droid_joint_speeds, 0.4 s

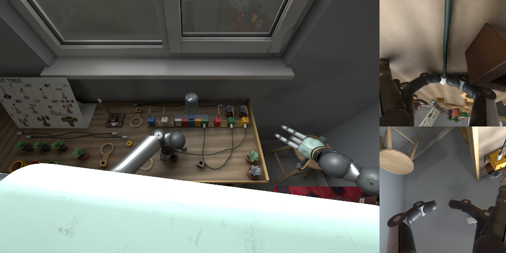R joints 75 94 -125 125 5 -40 14, 442 -460 940, 68 -15 -72, 34 93 12, 21, tips 0 -20 129, 23 103 129, 0 19 131, -23 98 133. L joints 3 15 -32 94 -57 -102 86, 387 191 761, 11 42 -90, -99 7 -9, 7, tips 0 15 127, 23 -100 131, 0 -10 130, -23 -94 136. Torso joints 846. Base. Camera 116 6 1555, 48 6 -87, 12 -99 0

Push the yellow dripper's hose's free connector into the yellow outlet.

[0.00, 0.00, 0.00, 0.00, 0.00, 0.00, 0.00, 0.84, 0.000, 0.000, 0.000, 0.000, 0.000, 0.000, 0.000, 0.000, 0.000, 0.000, 0.000, 0.000, -0.01, -0.01, 0.02, 0.02, 0.00, -0.02, -0.02, 1.00, 0.000, -0.004, 0.000, 0.000, 0.003, 0.003, 0.000, 0.004, -0.001, 0.000, 0.021, 0.012, 0.000, 0.000, 0.000, 0.000]
